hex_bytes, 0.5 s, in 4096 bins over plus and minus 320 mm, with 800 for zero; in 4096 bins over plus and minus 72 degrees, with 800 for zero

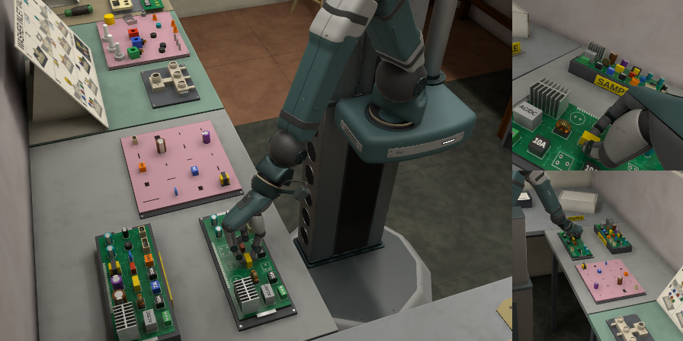R -22 874 706, 10 93 -35, -95 -1 -30, 1, tips 16 35 123, 16 57 125, 6 45 63. Base. Camera 909, 0 67 74, 100 0 0

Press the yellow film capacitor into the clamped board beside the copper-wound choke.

7E17F8839800800800FFF80F8707CA81A7937BF800800800800800800
